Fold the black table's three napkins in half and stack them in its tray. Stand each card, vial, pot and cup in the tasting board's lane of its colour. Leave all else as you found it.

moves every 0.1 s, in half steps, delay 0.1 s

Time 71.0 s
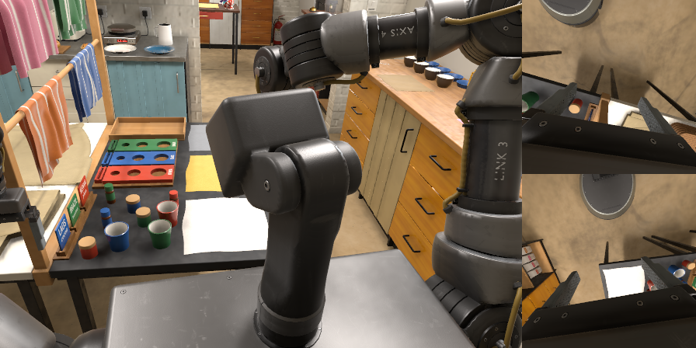C531 R512593396500600500403500477110e575512369 L384633388500600500403500478110e379540329

hold
L507496503503500501500
L517490508506500501500e491508496
L532480518511500503500e492508495
L546472525514500503500e497502495
L560464531519500504500e501498497
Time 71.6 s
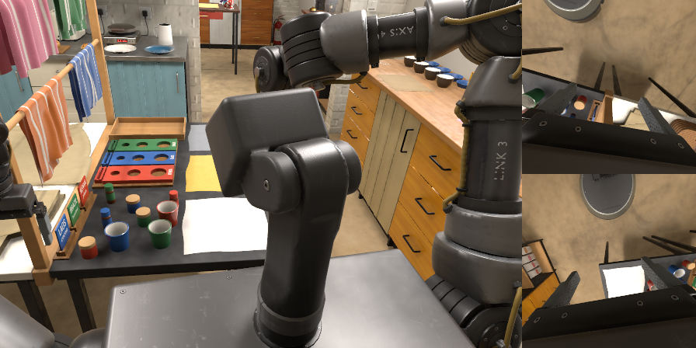C531 R512593396500600500403500477110e575512369 L388630391499600505403500477110e378540328

L567458536522500505500e507492500
L570458537522500505500e510490505
L571456538522500505500e513490513
L567458536521500503500e516488514
L560464531518500503500e512494516
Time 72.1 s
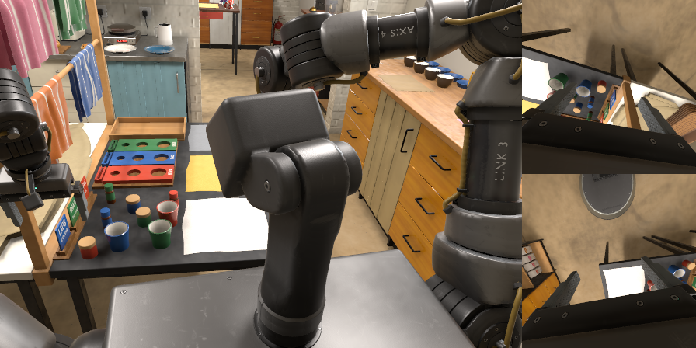C531 R512593396500600500403500477110e575512369 L405619400494597524403499477110e380539329

L545472524515500502500e507498515
L531480516511502503500e506498510
L517490508506502501500
hold
L501498502502500499500
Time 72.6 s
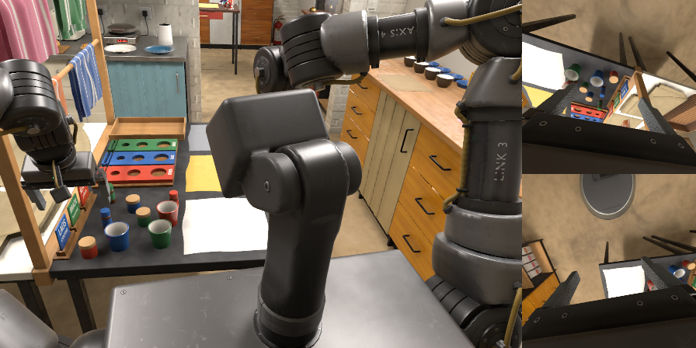C531 R512593396500600500403500477110e575512369 L414614404492594533402500478110e383537333

L500500500
hold
B500500499
L500500500 B501500495
B502500486
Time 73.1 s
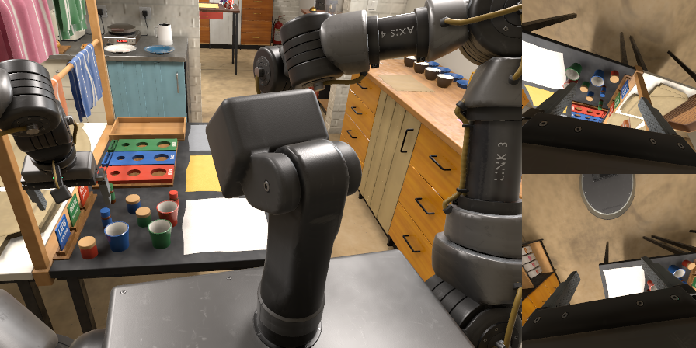C531 R512593396500600500403500478110e575512369 L414614405493594534402500478110e383537333

B504500476
L502500503 B506500466
R504500502 B507500458
L504500502 B508500449
B510499442
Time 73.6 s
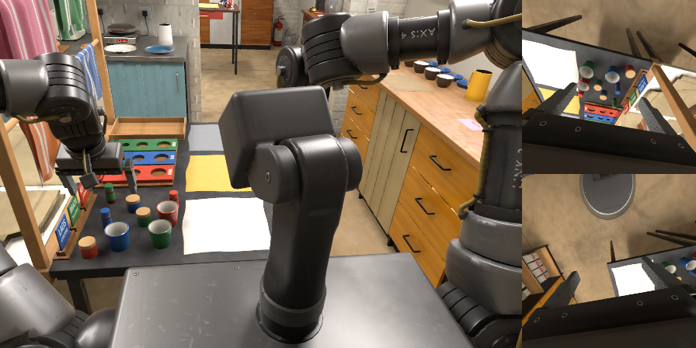C531 R523593399500600500401500489110e581512365 L426614418497594534401500489110e386537347

R503500498 B511499436
B512499430
B512499425
L503500501 B513499422
B514499420
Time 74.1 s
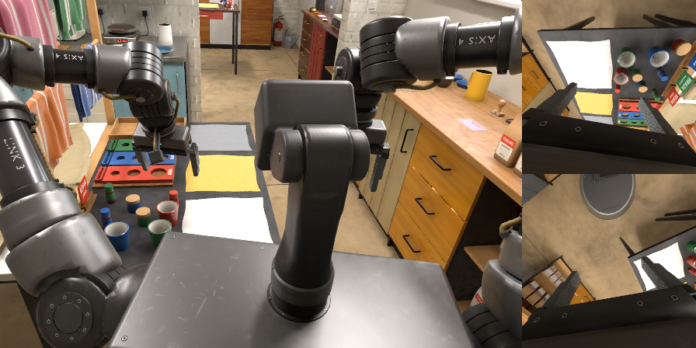C531 R547593400500600500401500514110e595512352 L459614443505594534401500515110e401537383

B514499418
B514499416
B514499417
B514499418
B513499423
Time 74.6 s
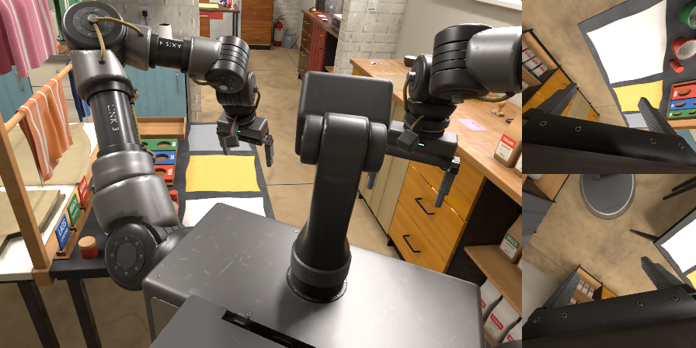C531 R575593393500600500410500543110e606512334 L504614461515594531410500544110e431537421

B512499427
B511499432
L497498499 B510499437
B509499445
B508499452
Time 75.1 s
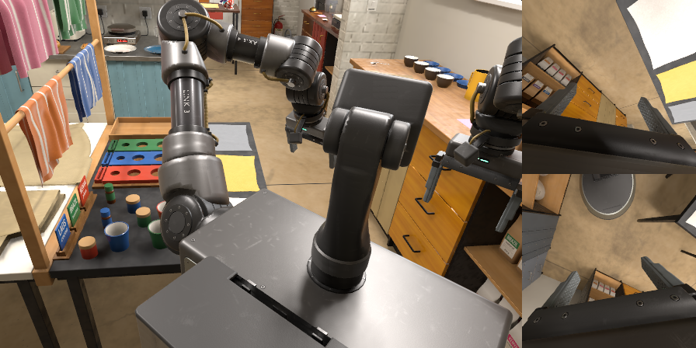C531 R596593380500600500424500565110e611512315 L545614464522594526424500565110e466537445

L497500499 B507499461
R498500501 B505499470
B504500478
B502500488
R498498501 L496500500 B503500496
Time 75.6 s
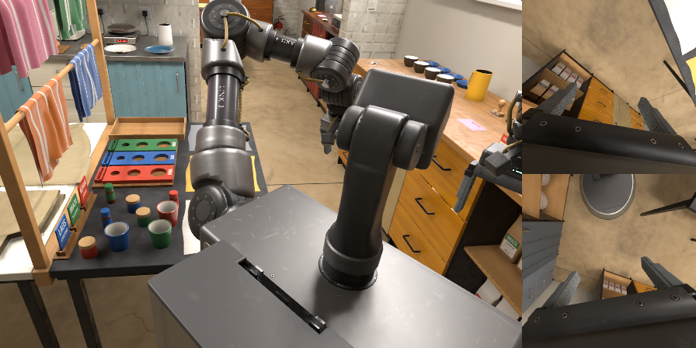C531 R605593373500600501432500573110e612512305 L564614462525594523432500574110e485537454

B509500500
B520500501
B532500501
B542500502
B550500501
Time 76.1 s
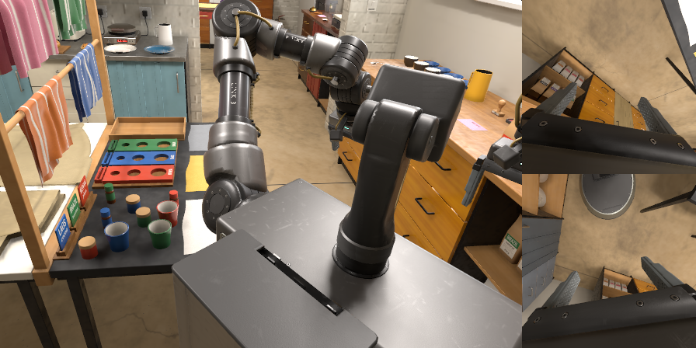C531 R612592379500600501433500574110e618512309 L571614469526594523433500574110e492537460

B558500501
B563500501
B567500501
B569500500
B568500500
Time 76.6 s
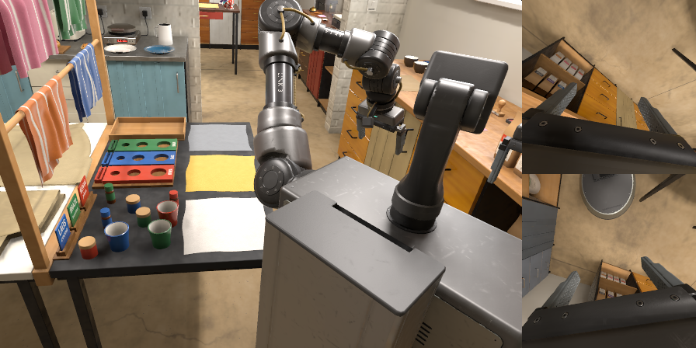C531 R636593401500600501432500574110e640512330 L595614491526594523433500574110e514537480

B565500500
L499498498 B559500500
R495498496 B553500500
B544500500
B535500499
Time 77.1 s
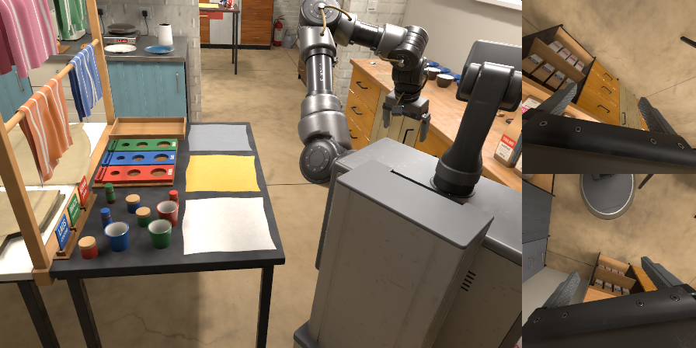C531 R660593423500600500432500574110e665512352 L619614512525594523433500574110e539537502

B524500499
B513500500
B506500502
B508500508
B516500516
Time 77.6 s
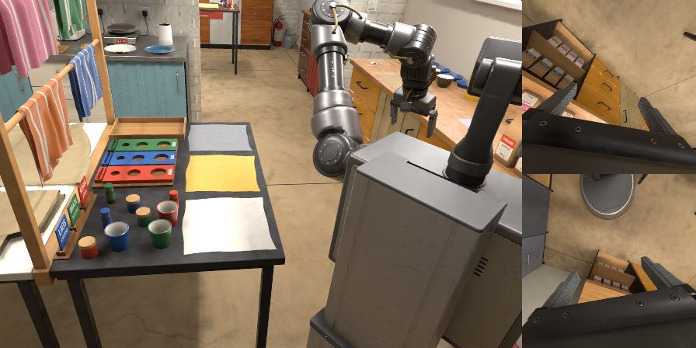C531 R666593429500600500432500573110e673512361 L625614519525594523432500574110e547537510

B525500526
R506504510 L505506508 B533501535
B541502545
L497500502 B547502551
L496500500 B553503555
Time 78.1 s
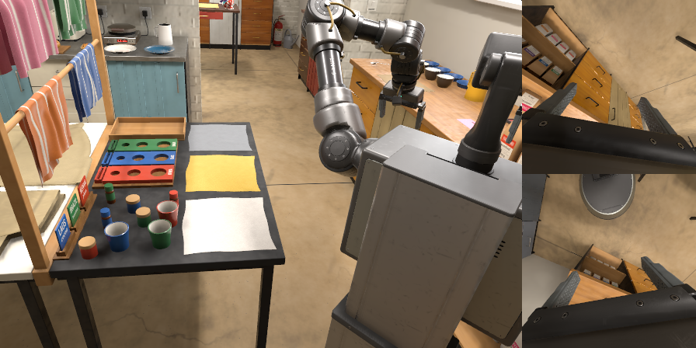C531 R671593451500600501424500565110e685512381 L619614535522594526424500565110e543537516

L498500501 B560503562
B564504567
B568505571
B570505573
L494500499500498500500 B572505573
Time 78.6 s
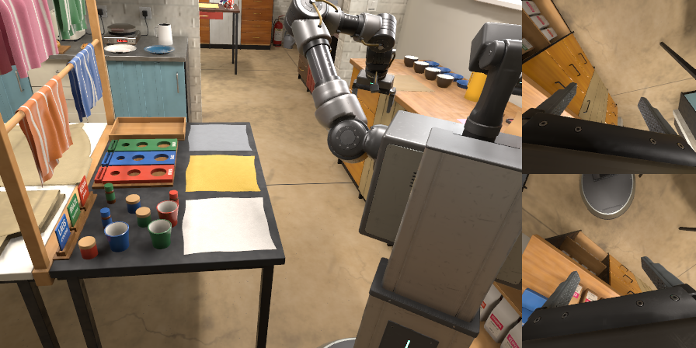C531 R673593495500600500410499544110e703512428 L602614564515594531410500545110e533537526

B572505575
B572505575
B571505573
R497500502 B567505569
B565505567
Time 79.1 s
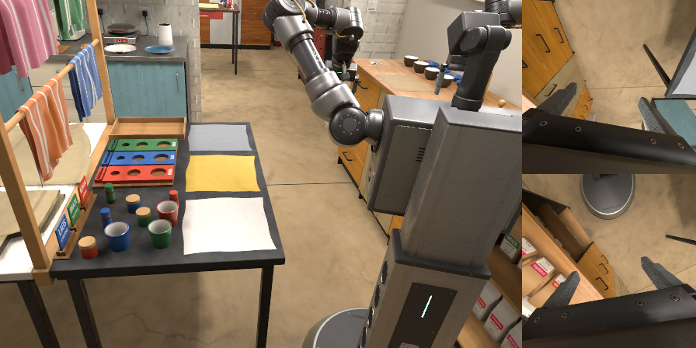C531 R662593545500600500402500518110e709512488 L575614591506594534402500518110e519537536

B561504562
B556503556
L502498499 B549503550
L502498499 B542502544
B535502535
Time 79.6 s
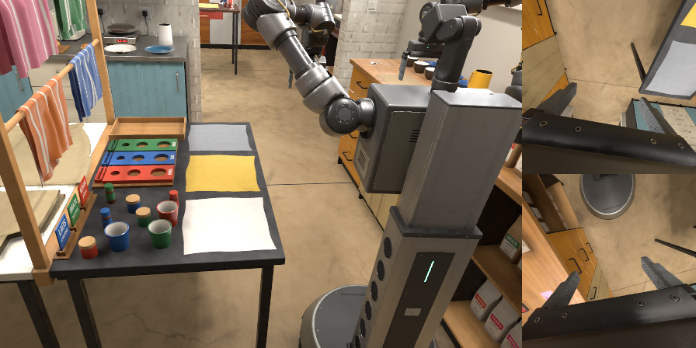C531 R643593580500600500400500496110e701512537 L549614606499594534400500496110e506537541

R501498494 B527502527
B518501518
L503498498500502500500 B509501508
R506498494
hold
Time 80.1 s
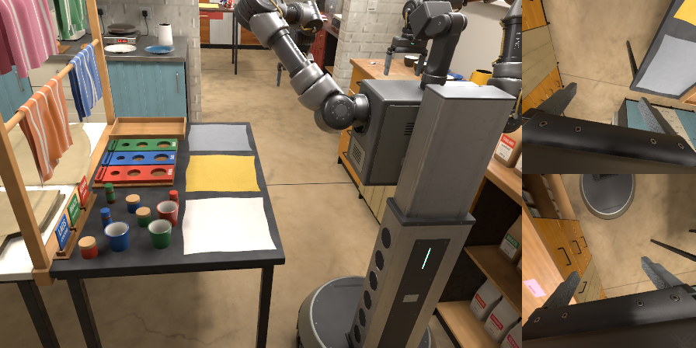C531 R636593591500600500401500489110e695512556 L539614611497594534401500490110e500537543

hold
hold
L499502503
hold
hold
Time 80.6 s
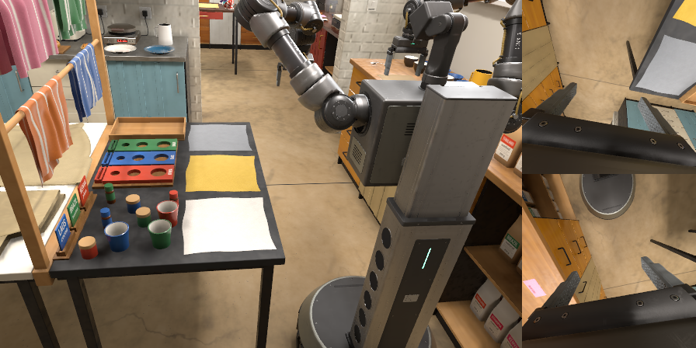C531 R636593591500600500401500489110e695512556 L539614611497594534401500490110e500537543

hold
B501500502
B504500508
B509500517
B515500526
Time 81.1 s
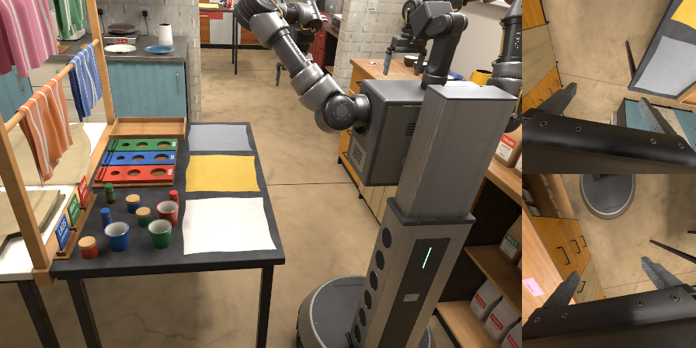C531 R634593592499600500401500487110e695512557 L537614610496594534401500488110e500537542

L497502502 B520500533
B524501540
R498500501 B528501548
R497500499 L497500499 B531501554
B535502562
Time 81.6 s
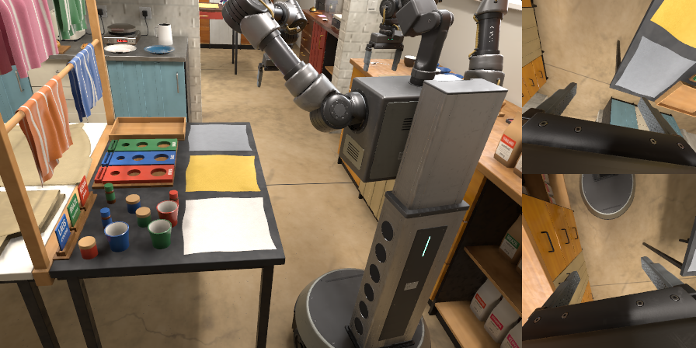C531 R616593604500600500404500472110e683512577 L518614606491594533404500472110e492537534

R498500501 L499500498 B539502571
B540502574
L497502499 B542503578
B544503583
B544503582
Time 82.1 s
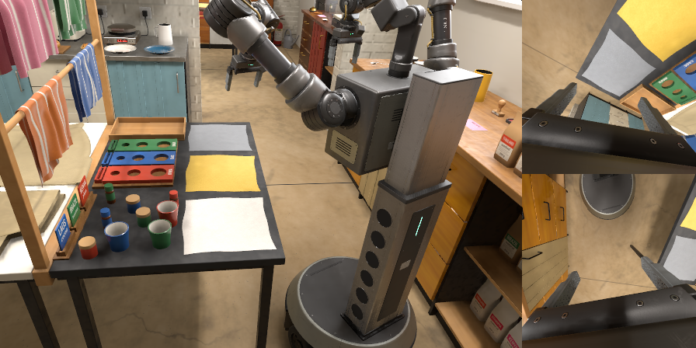C531 R582593618499600500415499447110e654512609 L486614593482594529415500447110e481537517

R499500498 B544503582
B544504583
R499500498 B543504581
B541503577
B539503571
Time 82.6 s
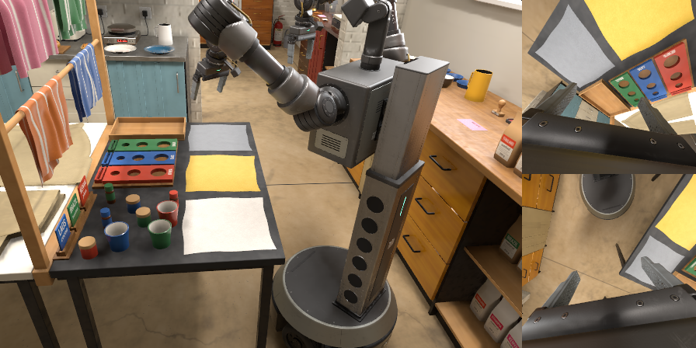C531 R540593621500600500435500424110e612512635 L457614568474594522435500424110e475537494

B537503568
B533502562
B530502554
B526502548
B522502540
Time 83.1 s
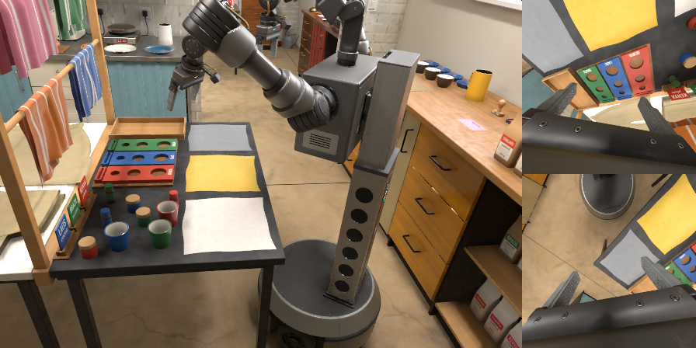C531 R509593614500600500455500411110e574512645 L440614544470594516455500411110e475537476

R503500501 L501500502 B517501530
B512501522
R504498502 L502498503 B507501513
hold
hold
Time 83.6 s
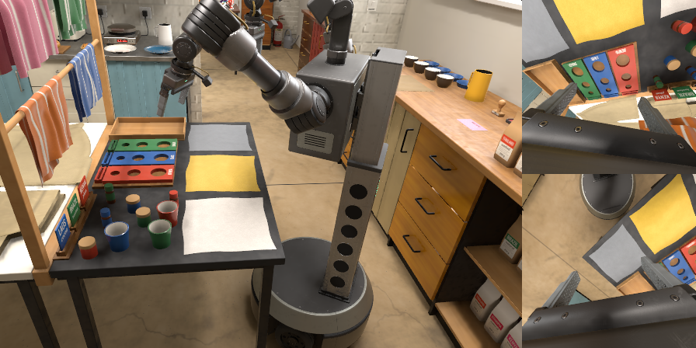C531 R498593611500600500463500407110e557512647 L435614535468594513462500407110e476537469

hold
hold
hold
hold
L501500502
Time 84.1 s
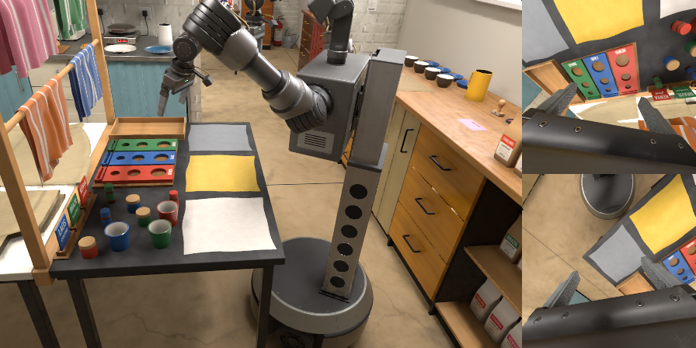C531 R498593611500600500463500407110e557512647 L435614535468594513463500407110e476537468

R501500502
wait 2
B500500500
L499498498
L497496492
L496492482503500501500
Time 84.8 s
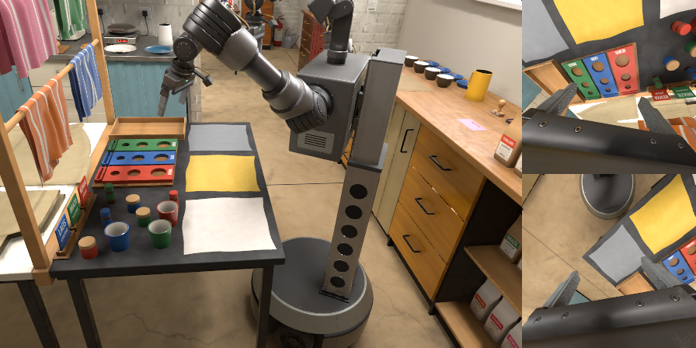C531 R498593611500600500463500407110e557512647 L435614535468594513463500407110e477537468

L494486468504500502500e522498467
L492482458506502501500e534496456
L493478448507502503500e541500444
L494478440508502502500e543510433
L495478435513504502500e550518424
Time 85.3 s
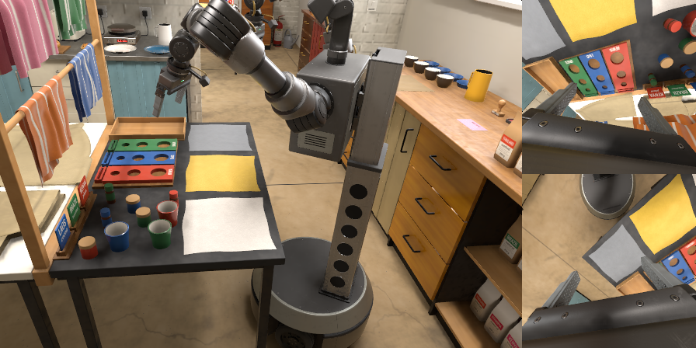C531 R498593611500600500463500407110e557512647 L434611526467593517462503408110e483537459

L498482433515508502500e554526420
L503486432518510503500e556538416
L507492439521512503500e556548416
L508498448524516504500e551560419
L511502460525522506500e546572422
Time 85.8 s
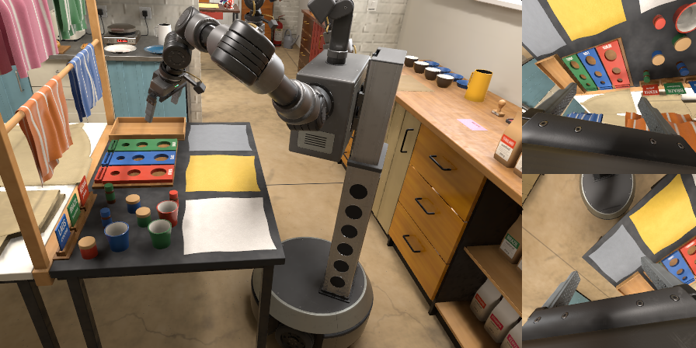C531 R498593611500600500463500407110e557512647 L434606510467589533455516412110e496545438

L514508473529526508500e538586429
L514512489530528510500e530590439
L515512505531532511500e518596449
L514512519533534515500e506600461
L517510534534538517500e495604470
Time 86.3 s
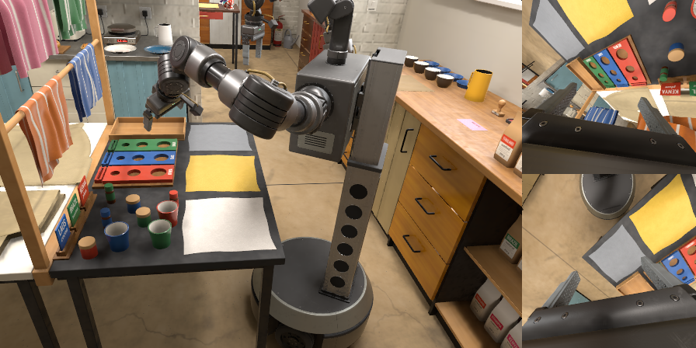C531 R498593611500600500463500407110e557512647 L437608504472574561435531431110e505567421

L517506546531538519500e483594484
L517502553529538520500e474588495
L518498559527538521500e467578504
L518492562524536520500e462568512
L518490559523534521500e464560513
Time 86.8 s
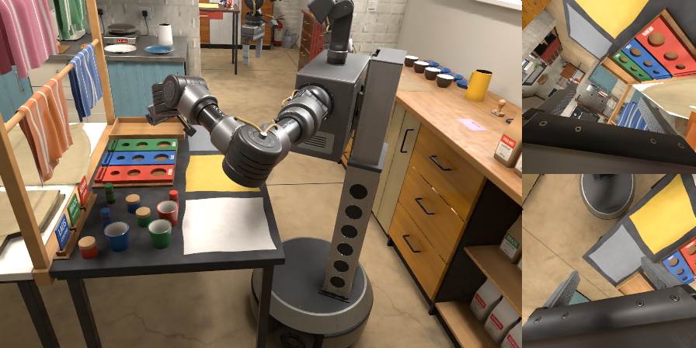C531 R498593611500600500463500407110e557512647 L441610516486551585411532467110e501591418

L518490555522530520500e466550517
L519486549518526517500e467536516
L518488543513522513500e469526519
L514490534510518513500e477518517
L509494522507512507500
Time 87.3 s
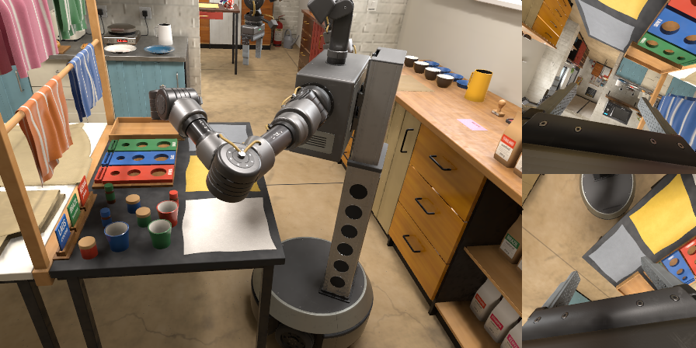C531 R498593611500600500463500407110e557512647 L446607529503535594402520495110e491602422

L506496513505506504500
hold
hold
hold
hold
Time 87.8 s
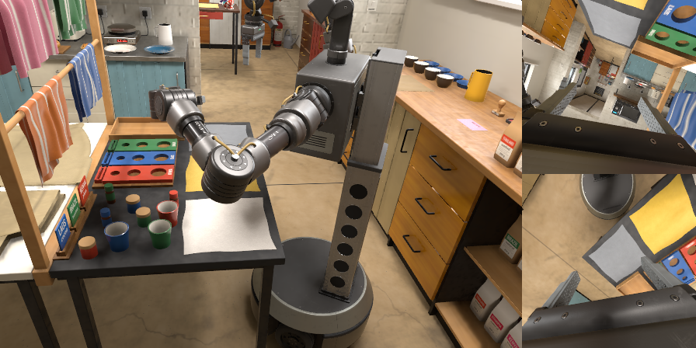C531 R498593611500600500463500407110e557512647 L447606532507531595401516502110e489604423

L499502506500502500500
L497506514503504501500
L495510522504508502500e473516517
L492514533505512504500e466518526
L494516546505516504500e455524537
L496520561506518506500e445530548
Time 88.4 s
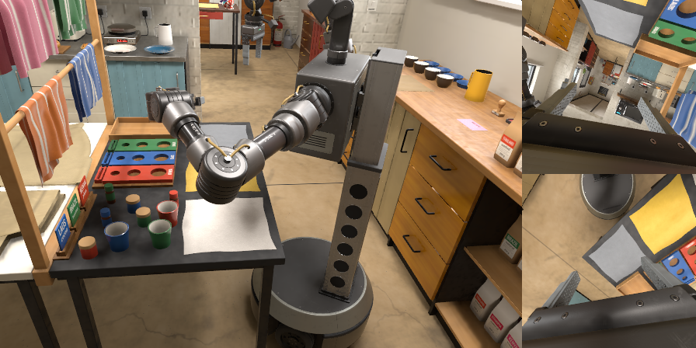C531 R498593611500600500463500407110e557512647 L446608536511529595401515507110e484607427

L499522574505522508500e434524560
L505524587504528510500e426516574
L512524599502532511500e421512589
L521524609501534516500e419498600
L531526615497538521500e421478611
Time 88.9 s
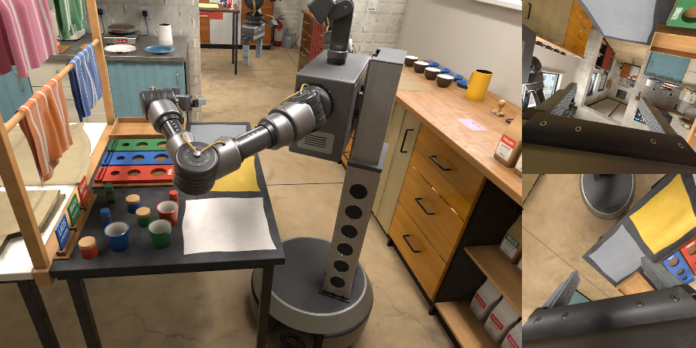C531 R498593611500600500463500407110e557512647 L446613556530527591405507529110e467613444

L540528617491540524500e424460623
L547532617487542529500e429448636
L551536612483544534500e442430645
L550538599481542538500e460412640
L545538583477542543500e475398641
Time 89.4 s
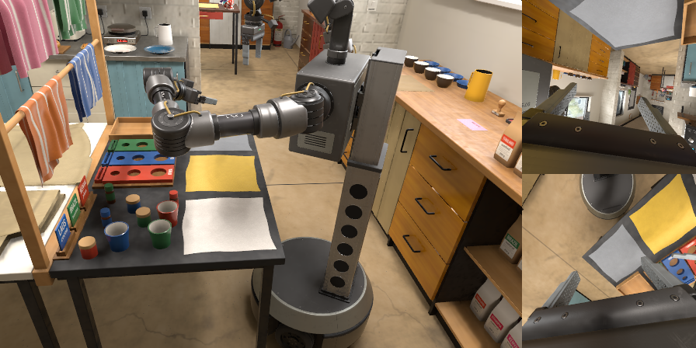C531 R498593611500600500463500407110e557512647 L456621585553543573422491562110e448602476

L534540566475540546500e493392641
L520538551473538547500e510386633
L505534539472536550500e527384627
L490526525472532550500e540390614
L475516513472528550500e551398605
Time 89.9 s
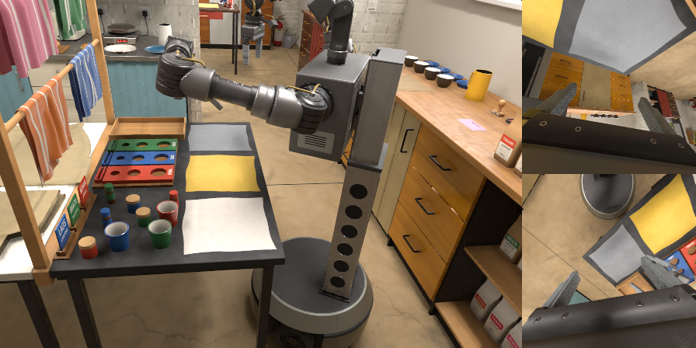C531 R498593611500600500463500407110e557512647 L463631602550577540455483588110e447575511

L464504503471524549500e559404595
L460494497474520545500e562418581
L456484494477516543500e563428571
L458480493478512537500e559442557
L462476493482510532500e554452549
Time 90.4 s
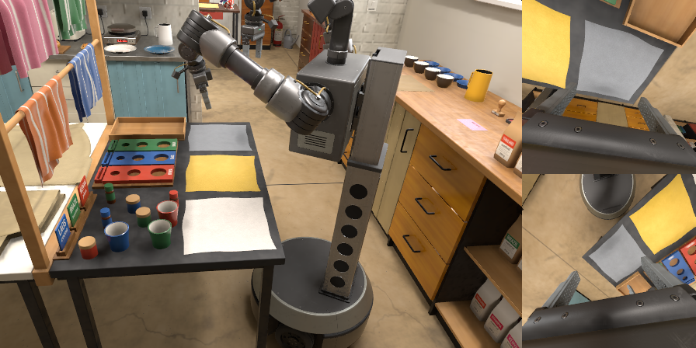C531 R498593611500600500463500407110e557512647 L455632603520597512480492598110e461553534

L470478493487508525500
L478482495490506518500
L486488497495502510500
hold
L499498498498500501500
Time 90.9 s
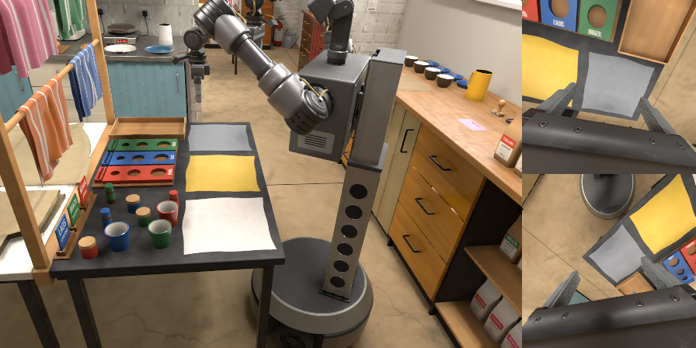C531 R498593611500600500463500407110e557512647 L448627601501600500487500599110e471545542

hold
hold
hold
R500504500500506500500 L501504502
R500508500500512500497 L499506503500500500495
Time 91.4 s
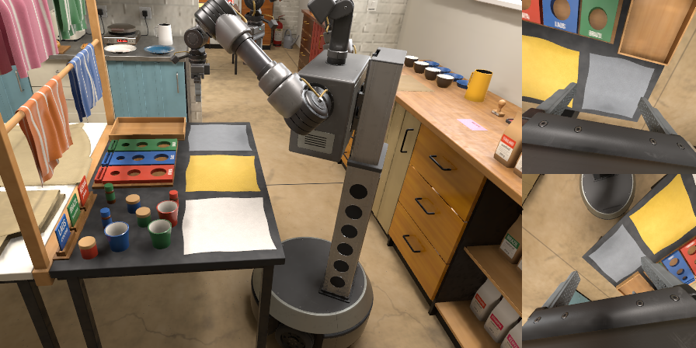C531 R498593611500600500463500407110e557512647 L448627601500600500487500599110e472545543

R498514501500518500500 L499510503
R498520504500524500497 L499514506500500500492
R498524504500530500500 L500518507
R497526502500534500497 L498518508500500500496
R497526502500536500500 L497518507
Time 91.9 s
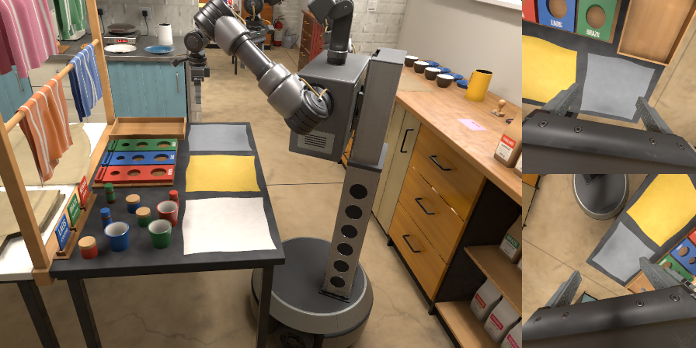C531 R497597611500600500445500417101e554514649 L447630603500600500487500599098e471546544

R499528503500536500500 L497518507501500502496
R498528501500534500500 L499520506
R498528501500534500495 L500518507500500500496
R497526502500534500500 L500518507
R498526504500534500500 L498518508500500500496
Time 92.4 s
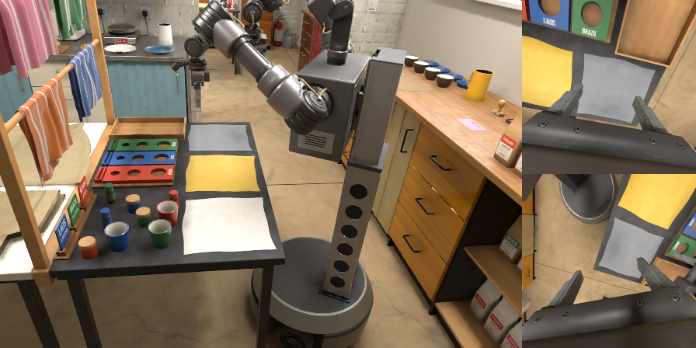C531 R497604612500600500422500438096e549517652 L447635604500600500487500599090e470550546

R498528504500536500500 L498520508
R498528504500536500495e485508507 L499518506502500499497
R497526502500534500500 L499518506
R498526501501534502500 L499518506500500500496
R498528501500534500500 L498520508
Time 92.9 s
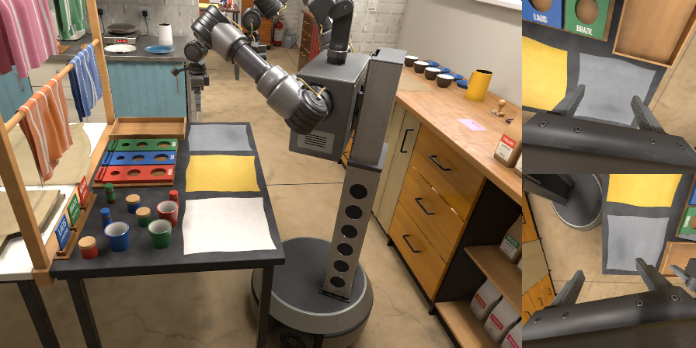C531 R496611613500600500406500465091e544520654 L446640606500600500487500599079e468553547

R498528504500536500495 L498520508500500500496
R498526504500536500500 L498520508
R498526504500534500500 L500518507500500500496
R498526501500534500500 L500518507
R498528501500534500495 L500518507501500502497
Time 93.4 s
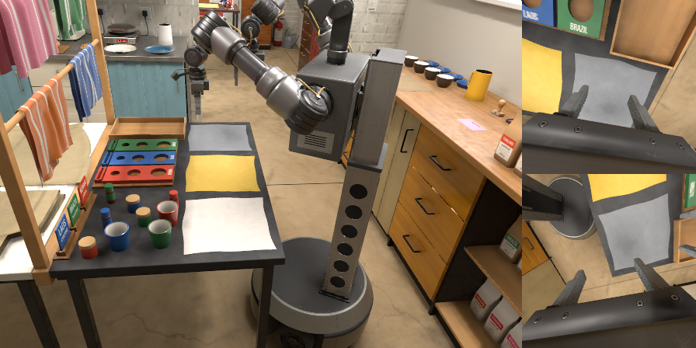C531 R495618613500600500400500495086e539523656 L446645608500600500487500599071e468557550

R498526504500534500500 L499518506
R498528504500534500497 L499518506500500500497
R497526502501536502500e487512501 L499518506
R497526502501536502500e486512500 L499520506
R498526504500534500500e485512502 L500520504
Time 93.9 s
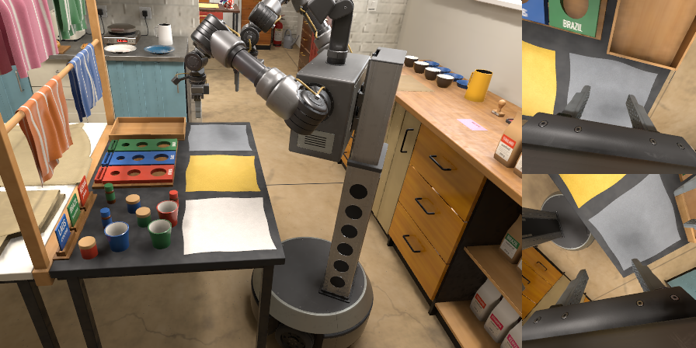C531 R495626614500600500404500526078e534527658 L446650610500600500487500599065e467560552

R499526503500534500495 L500518504500500500496
R499528503500534500500 L500518504
R497528502500534500500 L500520504
R497526502500534500500 L500520504
R497526502500536500495 L499520503500500500497
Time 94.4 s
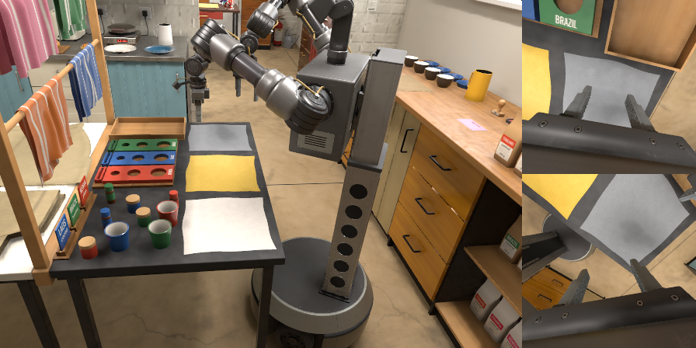C531 R494633615500600500416500554073e530531658 L446655611500600500487500599061e466564554

R499526503500534500500 L501518502
R499528503500534500500 L502518503
R497528502500534500500 L502520503
R497526502501536502495 L501520502
R497526502501536502500e487514501 L503520501
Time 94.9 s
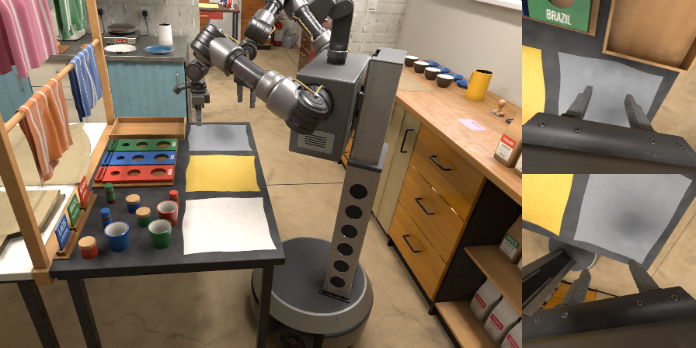C531 R493640616500600500436500577063e525536660 L446660612500600500487500599058e466567555

R498526501500534500500e487514501 L503518501500500500497
R498526501500534500500e485516502 L503518501500500500497
R498526504500534500495e485518502 L503520501
R498528504500534500500 L503522501
R497528502500534500500 L503520501
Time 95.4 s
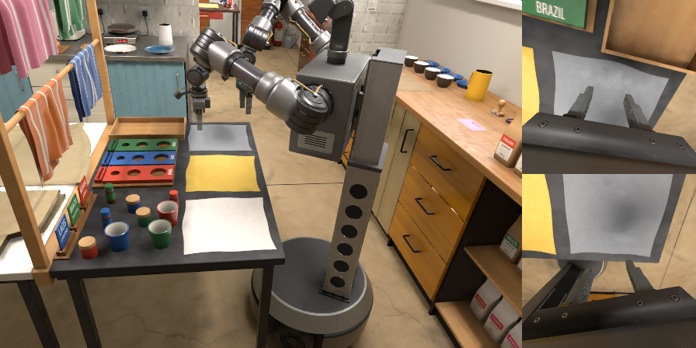C531 R493646616500600500463500593058e521541660 L446665612500600500487500599055e465570556

R497534502500532500500 L503520501
R492544503500528500500 L504520500
R487562501500518500500 L503520501e499508503
R481576500500510500497 L503518501e499506503
R478578499499504503500 L503518501e497510499
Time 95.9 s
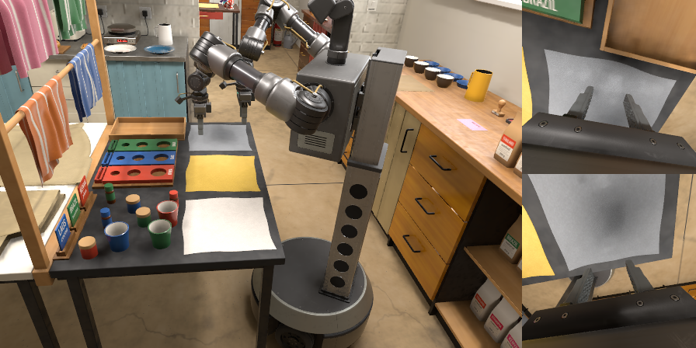C531 R490658617501600500485500599058e515549660 L447670612500600500487500599055e464574557

R481572500 L503516501e493516497
R486554500 L502510499e493516497
R493534500500500500500 L500504500e495510496
R496518500
L502502499
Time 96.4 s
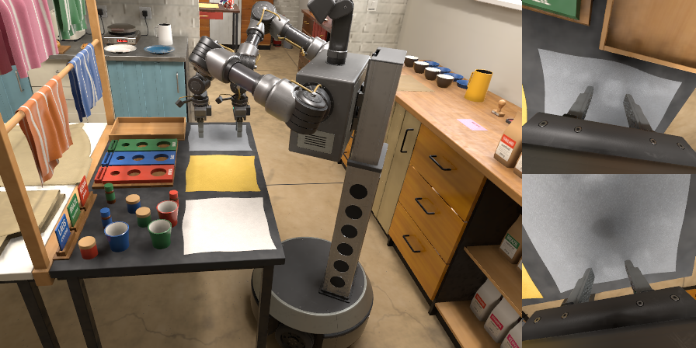C531 R487673617500600500487500599055e507562659 L447673612500600500487500599055e463577557

hold
hold
hold
R502506499 L500506500
R500516500 L500516500
R500522500 L500522500
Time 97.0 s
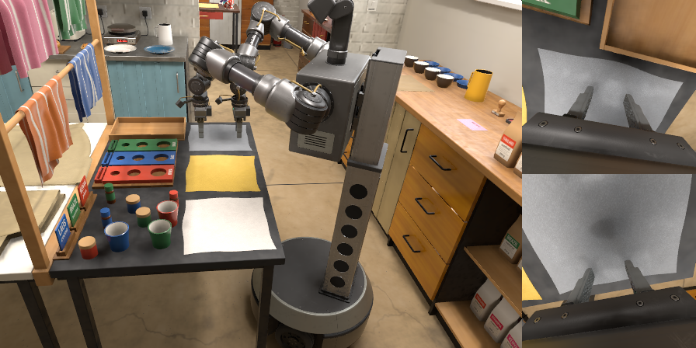C531 R487673617500600500487500599055e506563659 L448673612500600500487500599055e463577557

R498516501 L498516501
R500508500 L500508500
R502504499 L502504499
R502504499 L500506500
R502506499
